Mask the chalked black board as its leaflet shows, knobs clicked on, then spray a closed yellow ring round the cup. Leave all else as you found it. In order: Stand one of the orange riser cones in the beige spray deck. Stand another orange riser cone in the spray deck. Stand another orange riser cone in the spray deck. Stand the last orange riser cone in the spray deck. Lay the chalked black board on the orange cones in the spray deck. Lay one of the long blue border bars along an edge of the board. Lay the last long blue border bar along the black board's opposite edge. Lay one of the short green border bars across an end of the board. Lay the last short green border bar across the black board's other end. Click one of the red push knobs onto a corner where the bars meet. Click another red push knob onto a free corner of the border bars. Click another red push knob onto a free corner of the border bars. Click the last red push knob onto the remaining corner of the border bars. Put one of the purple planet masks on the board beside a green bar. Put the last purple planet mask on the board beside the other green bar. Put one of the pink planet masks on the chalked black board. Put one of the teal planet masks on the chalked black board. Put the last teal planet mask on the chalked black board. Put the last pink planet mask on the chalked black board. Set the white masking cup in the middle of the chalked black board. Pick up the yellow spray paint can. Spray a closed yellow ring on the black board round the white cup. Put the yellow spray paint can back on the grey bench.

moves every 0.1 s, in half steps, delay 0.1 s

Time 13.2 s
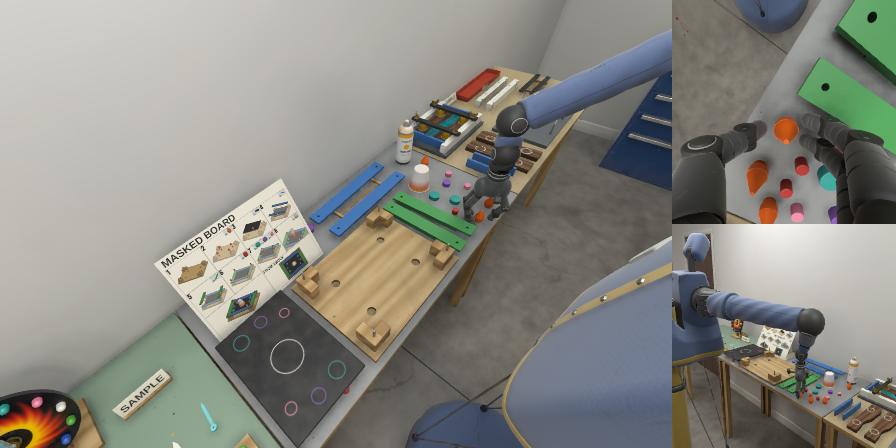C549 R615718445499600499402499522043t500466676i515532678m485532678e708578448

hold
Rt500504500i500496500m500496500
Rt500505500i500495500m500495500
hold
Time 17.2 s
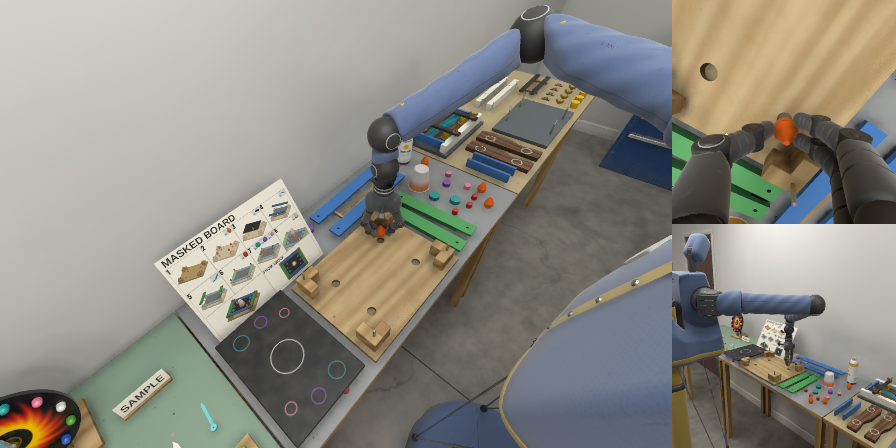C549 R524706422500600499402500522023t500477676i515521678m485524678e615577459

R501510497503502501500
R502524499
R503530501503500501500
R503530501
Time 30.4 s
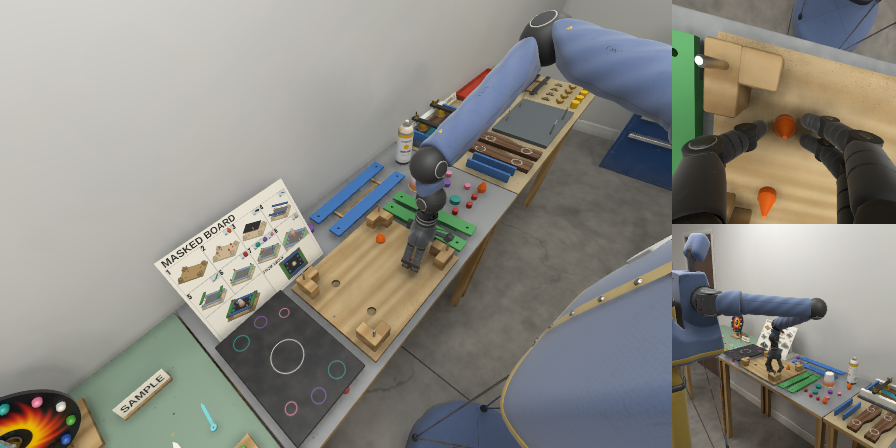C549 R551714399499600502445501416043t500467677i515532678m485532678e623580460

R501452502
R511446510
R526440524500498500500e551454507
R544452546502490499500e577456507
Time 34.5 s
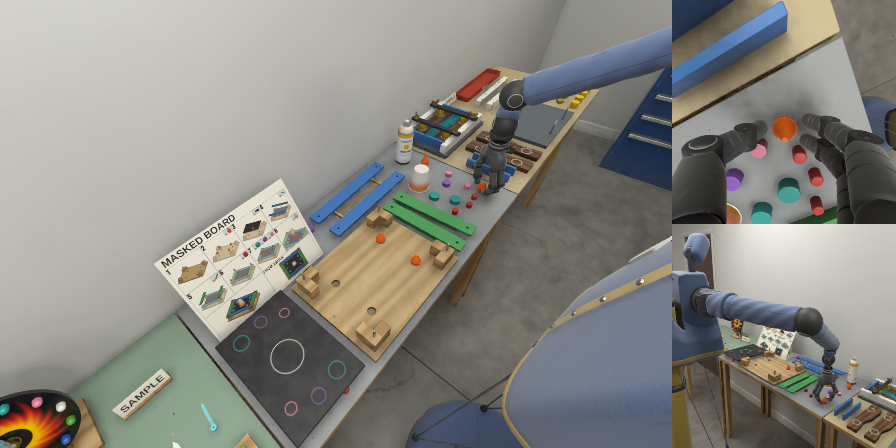C549 R629718484499600500528500404043t500467677i515532678m485532678e713576446

Rt500505500i500496500m500496500
Rt500505500i500496500m500496500
Rt500505500i500496500m500496500
Rt500505500i500496500m500496500
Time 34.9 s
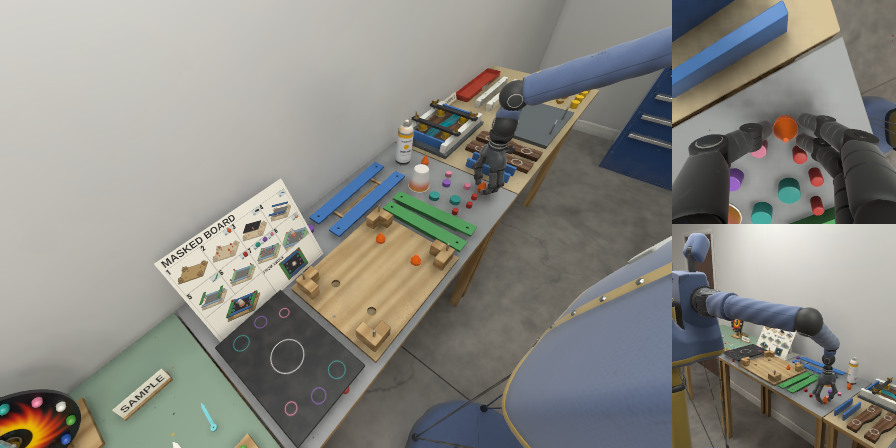C549 R629718484499600500528500404030t500474677i515526678m485527678e713576446

Rt500501500i500500501m500496500
Rt500503499i500498500m500499500
Rt500509496i500494498m500495498
Rt500514495i500490497m500491497
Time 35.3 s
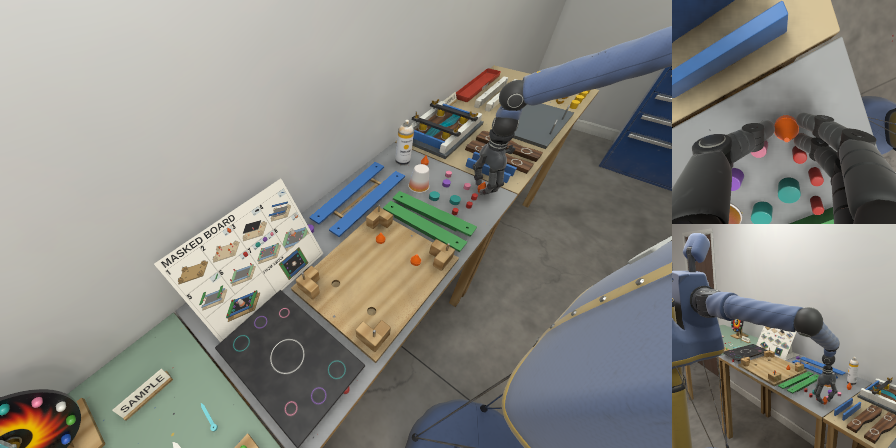C549 R629718484499600500528500404026t500476677i515525678m485525678e713576446

Rt500510496i500492497m500493497
R498486497t500510497m500492498
R496466493
R483446484i500492498
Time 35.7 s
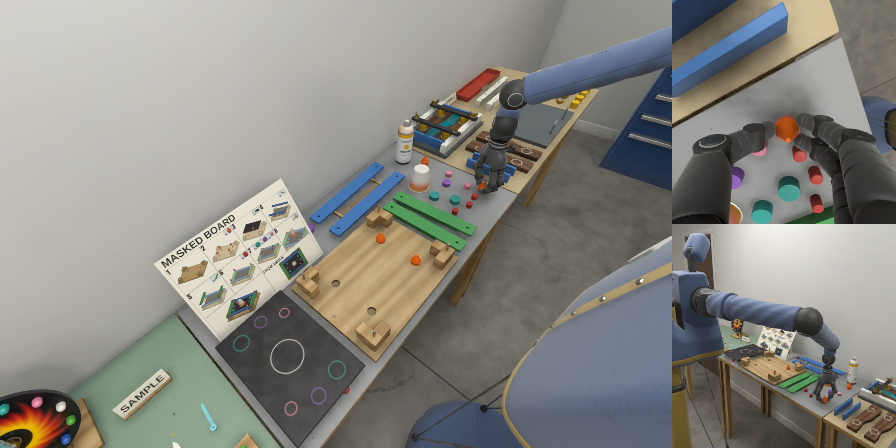C549 R628716484499600500528500404024t500478676i515524678m485524678e714576445

R465436472
R442438458t500511496i500491497m500491497
R424448448t500513496i500490497m500490497e457482521
R416466438t500514495i500489497m500489497
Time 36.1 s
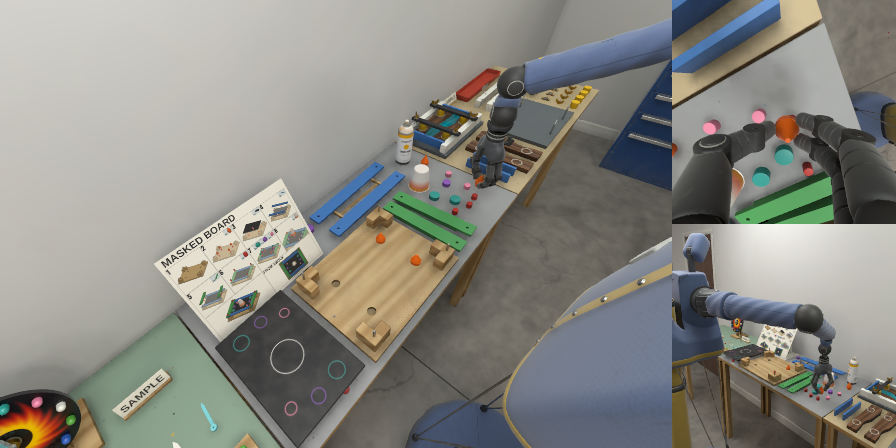C549 R619704477499600500528501404024t500478676i515524678m485524678e713573446

R409484434
R410496433
R410498433e423502530
R408498432e418498531
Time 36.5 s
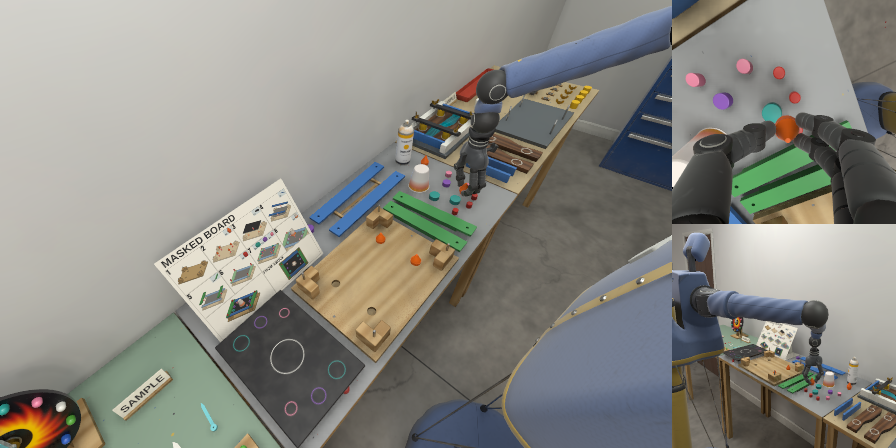C549 R600701463500600500528500404023t500478676i515524678m485524678e699571452

R409496434e416502527
R408496432e412504525
R410498433e410508522
R409496434e411508519
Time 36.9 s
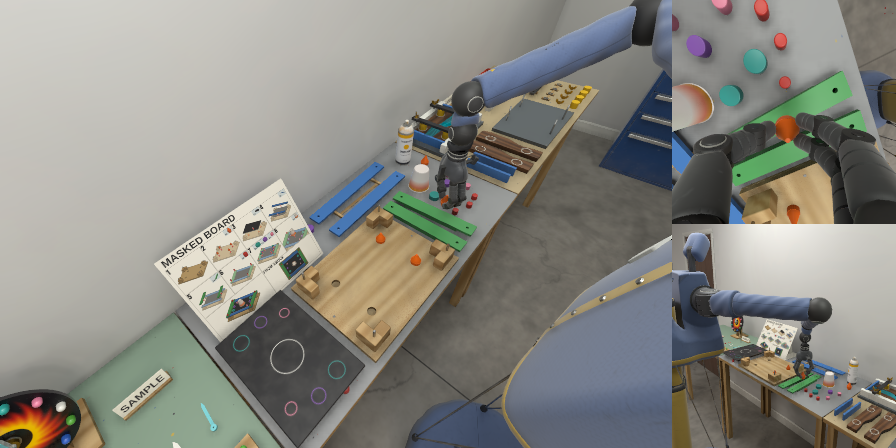C549 R580701449500600500528500404023t500478676i515524678m485524678e679571459

R410498433e405512517
R410498433e402512512
R409496434e400508509
R408498432e395508505
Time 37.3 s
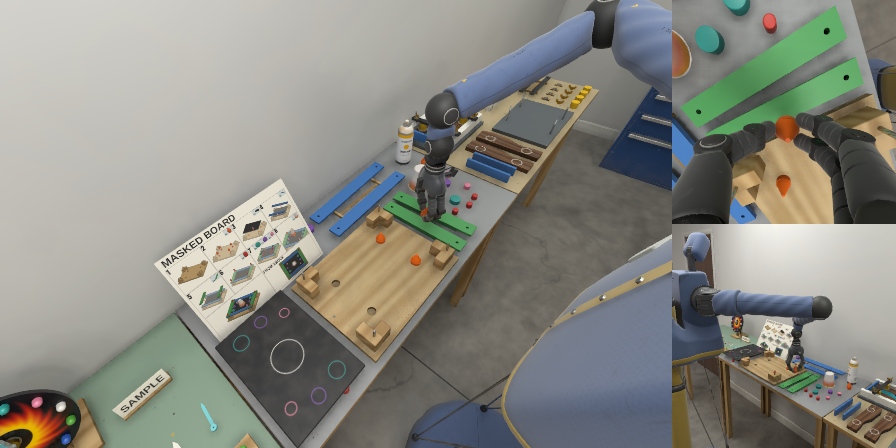C549 R560701435500600500528500404023t500478676i515524678m485524678e657572462

R410496433
R409496431
R410496433
R409496434e395510484
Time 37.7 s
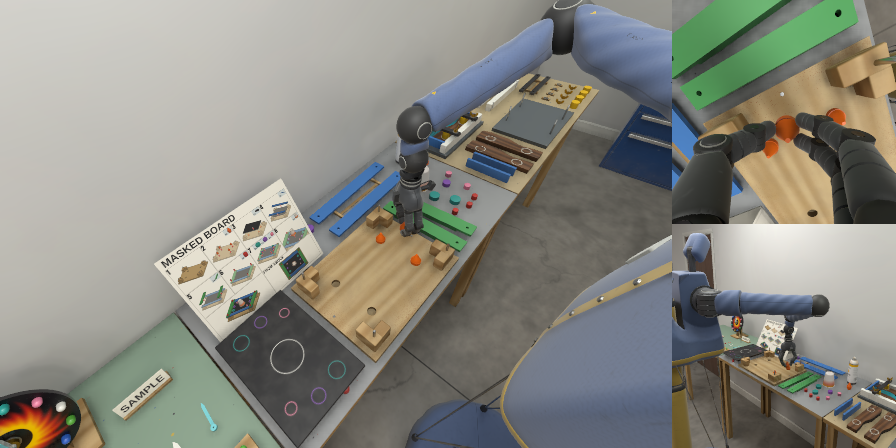C549 R540701421500600500528500404023t500478676i515524678m485524678e633574462

R411498434501500502500e400510481
R410498433e402510477
R412498432e405512474
R409494434e400510467
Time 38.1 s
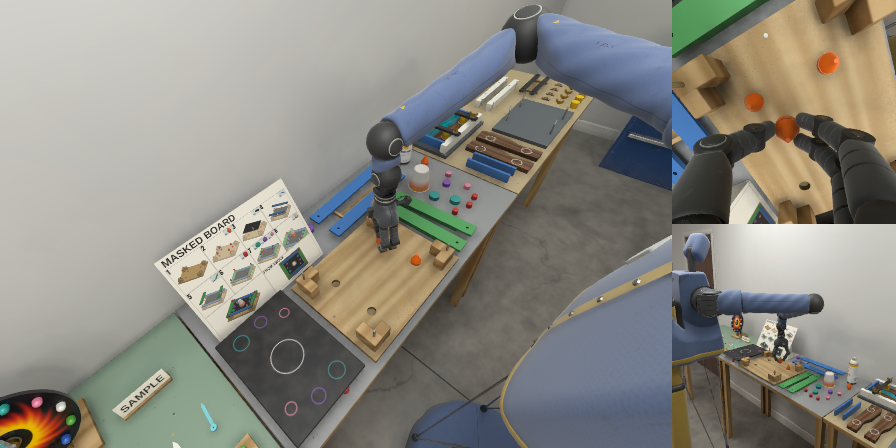C549 R521701407500600500528500404023t500478676i515524678m485524678e609576457

R410498433e403516463
R410498433499500503500e397490457
R411498434e397472453
R413498438e406484452
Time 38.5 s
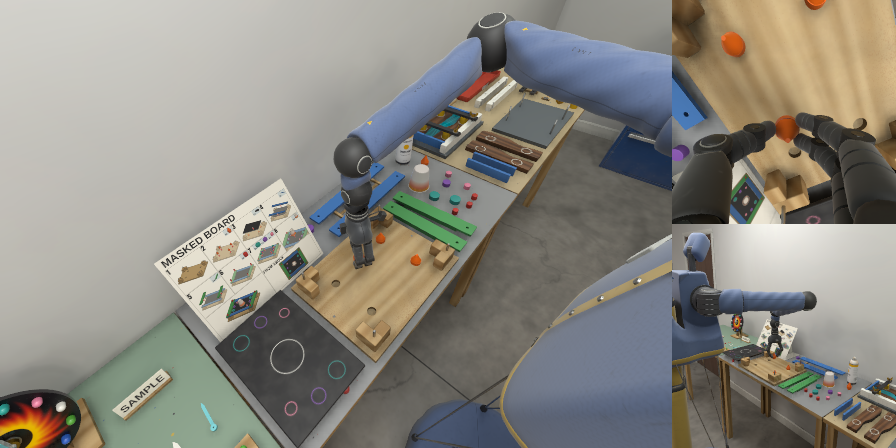C549 R501701393500600500528500404023t500478676i515524678m485524678e586576449

R426508444e425508457
R444516457e441522463
R461520470
R480520482
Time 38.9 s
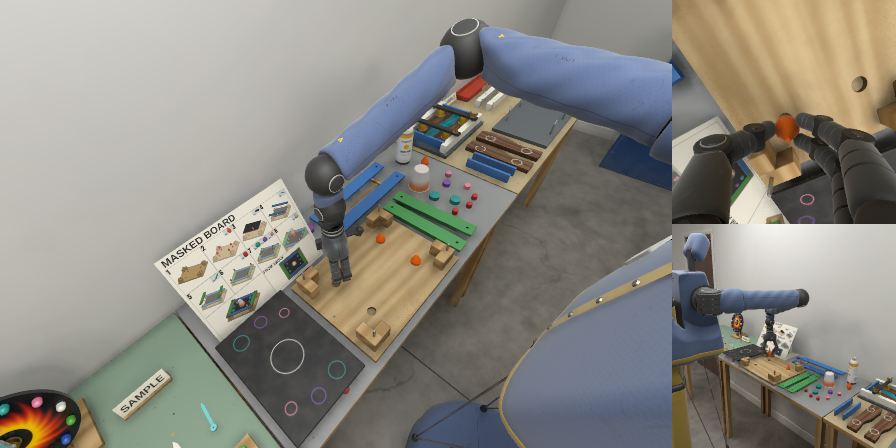C549 R487703383500600500528500404023t500478676i515524678m485524678e568575439

hold
hold
hold
hold
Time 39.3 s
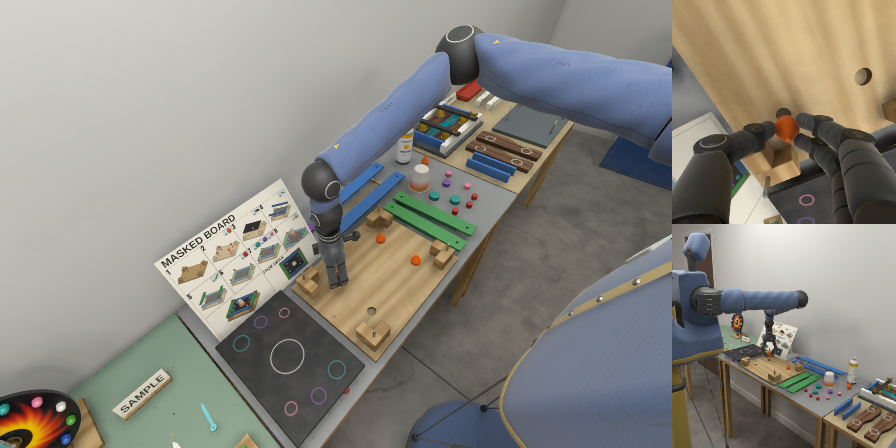C549 R484706381499600500528500404023t500478676i515524678m485524678e566578437

R498510501
R500524504
R502532503498500501500
R501532502
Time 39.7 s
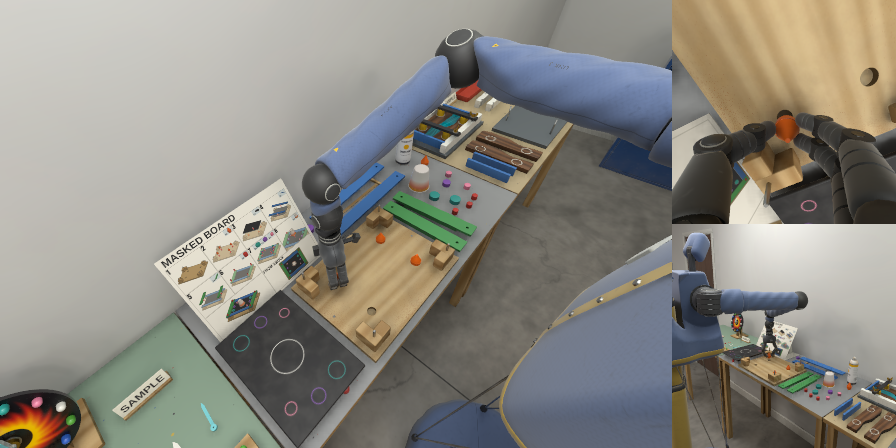C549 R484709382499600499528500404023t500478676i515524678m485524678e566579437

R501528502
R499520498
R500510496
hold
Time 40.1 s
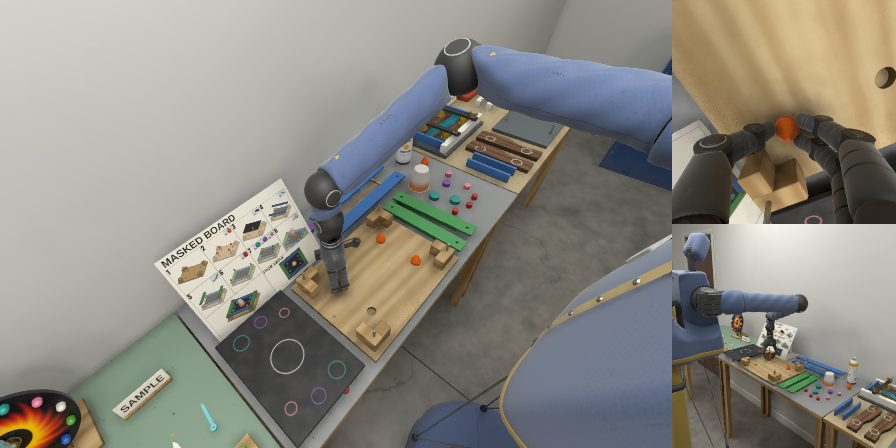C549 R484715383499600499528499404023t500478676i515524678m485524678e566584437

hold
R501498497
hold
hold
R501498497
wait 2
Rt500506498i500494498m500494498
Rt500501500i500499500m500499500
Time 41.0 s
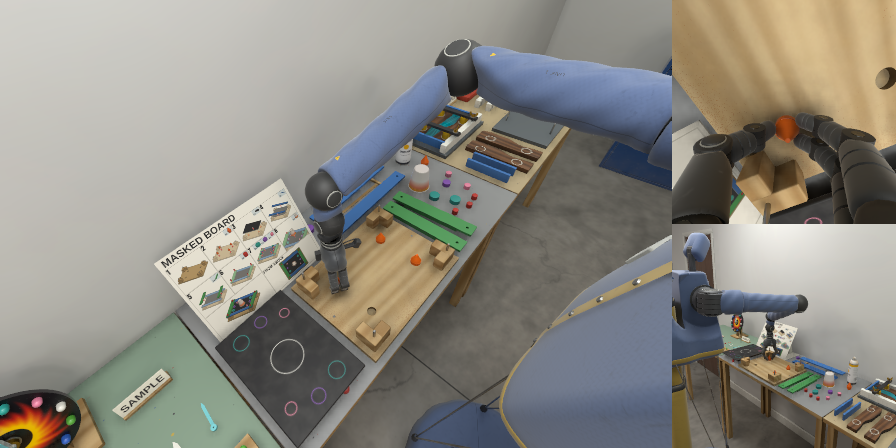C549 R485716383499600499528499404023t500478676i515524678m485524678e567585437

Rt500499500i500502500m500502500
Rt500498500i500503500m500503500
Rt500497500i500504500m500504500
Rt500490500i500508500m500508500
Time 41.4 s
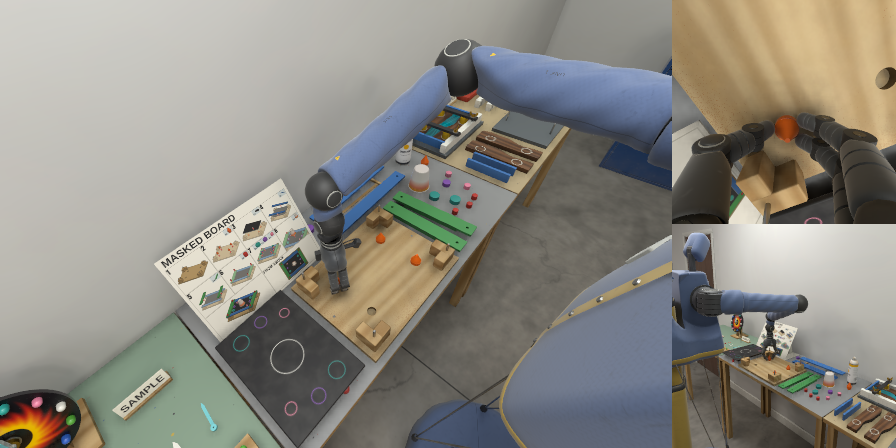C549 R485716383499600499528499404028t500476677i515526678m485527678e567585437

Ri500506500m500506500
Ri500503500m500503500
hold
hold
R501490497
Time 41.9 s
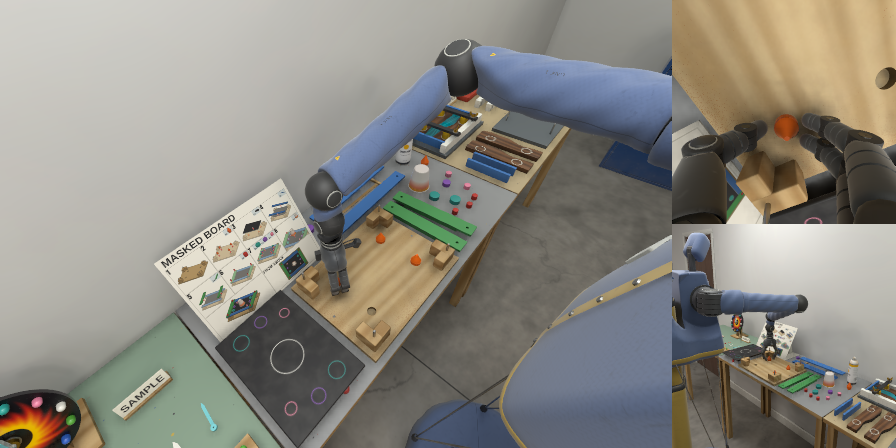C549 R485716383499600499528499404043t500466677i515532678m485533678e567585437

R501474497
R502458499
R503452501
R513448513
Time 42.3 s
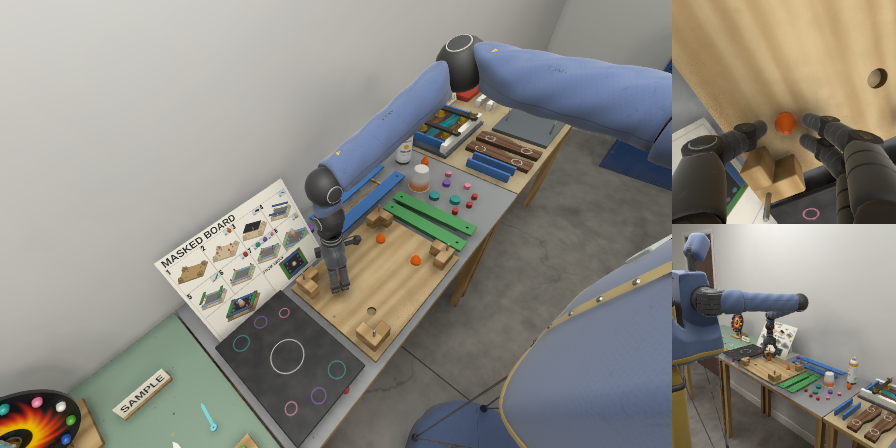C549 R485711383498600499528499404043t500466677i515532678m485532678e567582438

R529444529e533456524
R544438546
R555432556
R561434562
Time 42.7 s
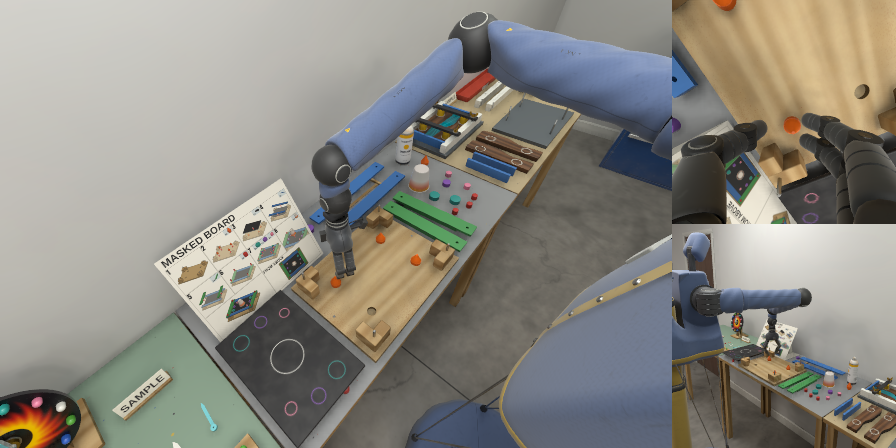C549 R491699389498600499528500404043t500466677i515532678m485532678e575572443

R565442568501500497500
R567452572
R566464575e591470534
R568478578e590476530
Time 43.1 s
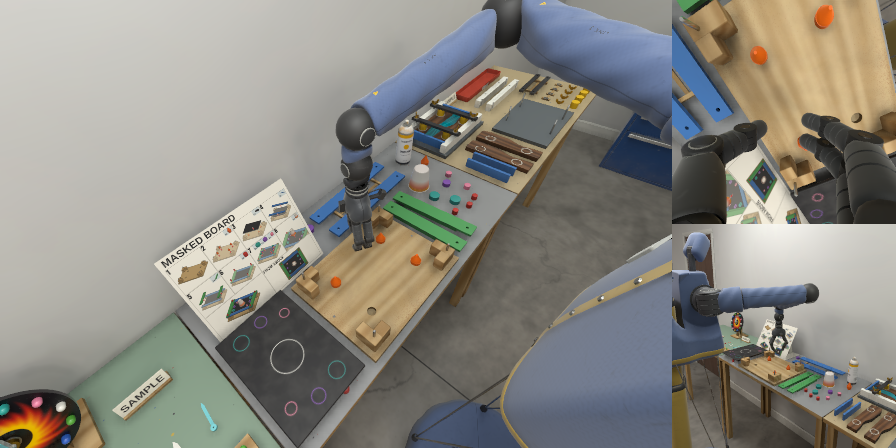C549 R505687404498600499528500404043t500466677i515532678m485532678e594563452

R570490581e591488527
R569496580e589496523
R570502581e590500521
R568502582e588500517
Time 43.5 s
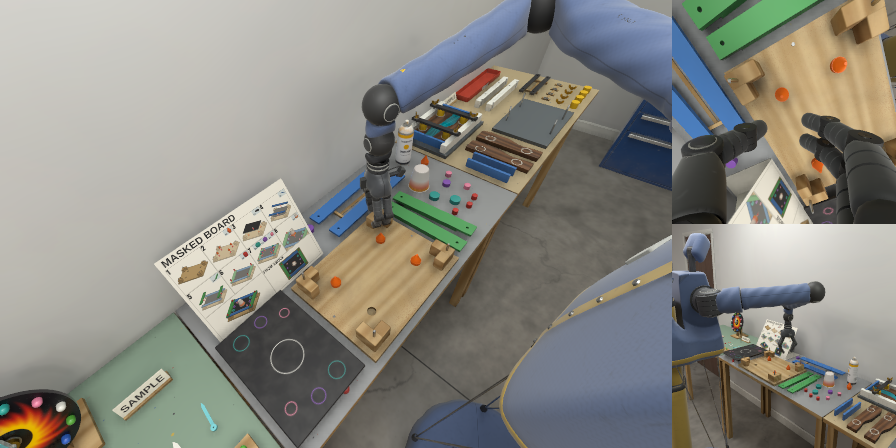C549 R520684422498600499528499404043t500466677i515532678m485532678e614559458

R570502584e588500514
R568502582e581502510
R569502580e579502506
R570502581e575502504
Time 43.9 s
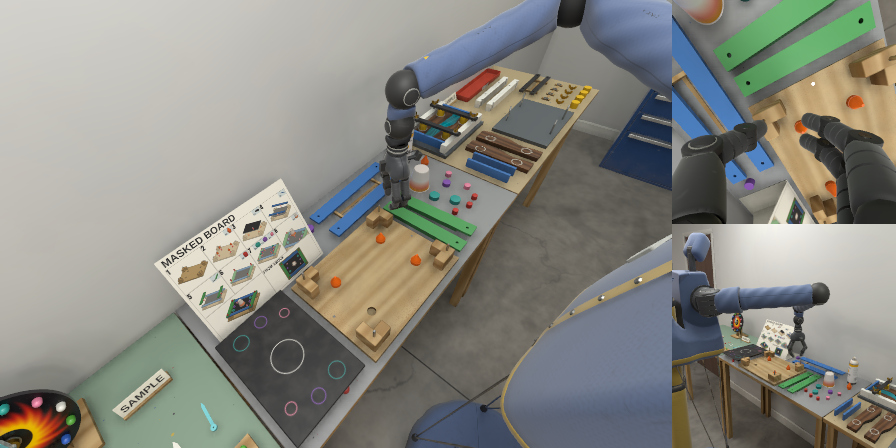C549 R535685441498600499528499404043t500466677i515532678m485532678e634559461

R570500584
R570502581
R570504581
R569502580e558500495
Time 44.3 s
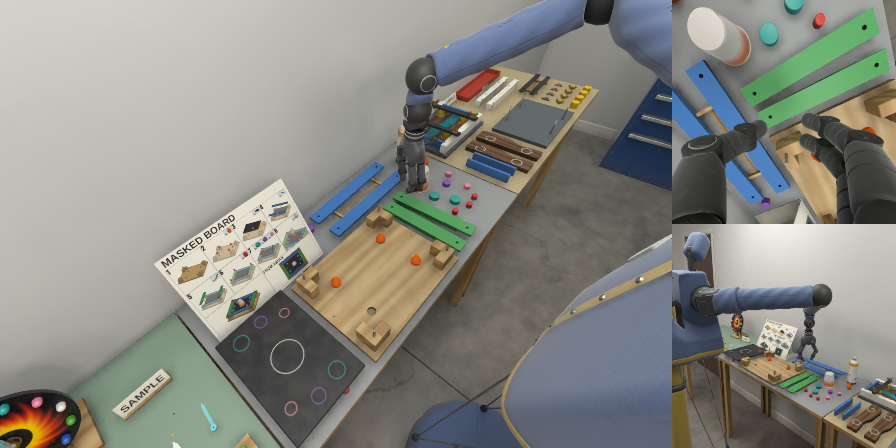C549 R551686460498600499528499404043t500466677i515532678m485532678e651559462

R568500582
R567500581502500499500
R570500581
R568504582e539506495
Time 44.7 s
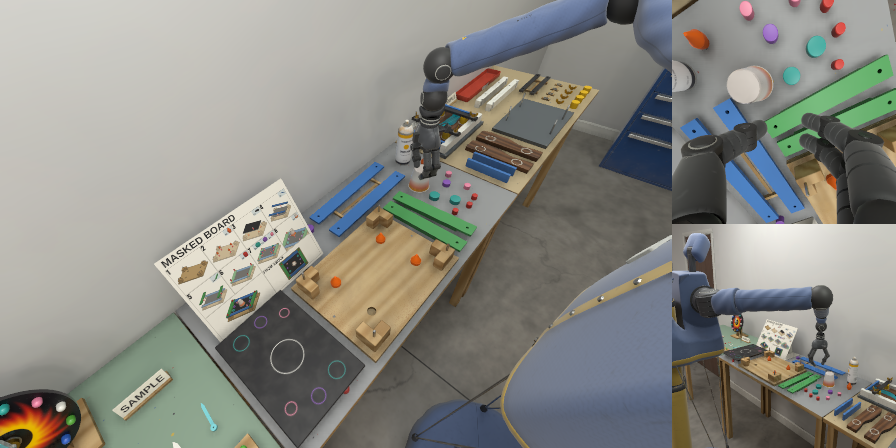C549 R566687478499600499529499404043t500466677i515532678m485532678e664559461

R563506586e526504496
R555510588e515506498
R546518591
R532528595
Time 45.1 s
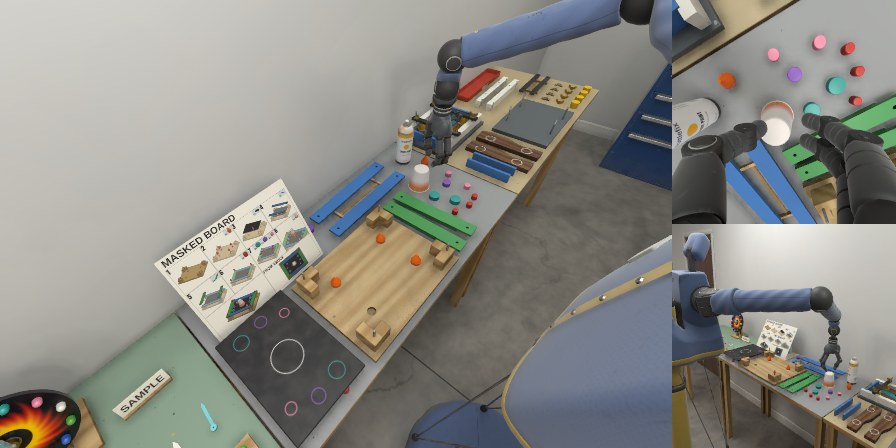C549 R580689498498600498528499404043t500466677i515532678m485532678e672560460

R518538596
R502538588
R493538577
R485532560
